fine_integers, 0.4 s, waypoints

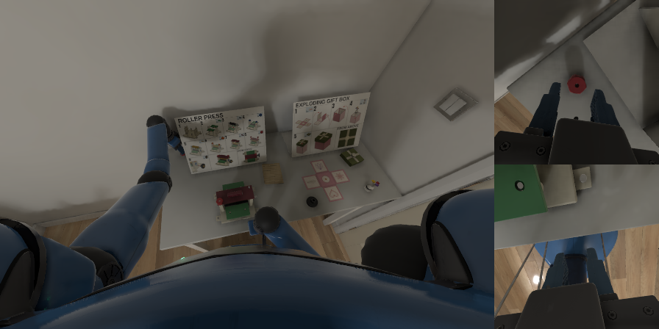R 230 -60 58, 6 6 -100, 14 -99 -5, 28. L 680 337 52, 11 -9 -99, -63 -78 0, 42. Base. Camera 99 -4 787, 53 -3 -85, -6 -100 0
23026,-5954,5840,-30807,-2194,-937,2770,67995,33683,5154,29167,-10257,2106,4242,0,0,0

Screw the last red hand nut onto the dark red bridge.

23029,-5954,5833,-30806,-2195,-937,2770,68406,33332,1527,29154,-10246,1972,4242,1,4,0
